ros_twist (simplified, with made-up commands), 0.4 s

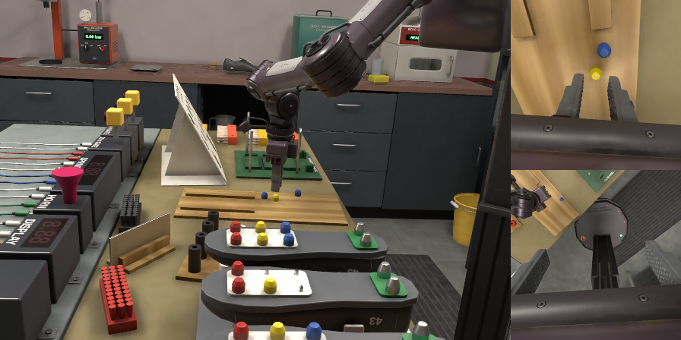R 376 23 589, 0 0 -100, 0 -100 0, 110. L 396 253 51, 0 0 -100, 42 -91 0, 27. Base. Camera -238 1269 487, 54 -78 -32, -81 -58 5

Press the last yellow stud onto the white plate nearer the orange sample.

right_twist: {linear: {x: 0.000, y: 0.000, z: 0.000}, angular: {x: 0.00, y: 0.00, z: 0.00}}
right_gripper: {position: 0.110}
left_twist: {linear: {x: 0.002, y: 0.000, z: -0.035}, angular: {x: 0.00, y: 0.00, z: 0.00}}
left_gripper: {position: 0.027}
cmd_vel: {linear: {x: 0.000, y: 0.000}, angular: {z: 0.000}}
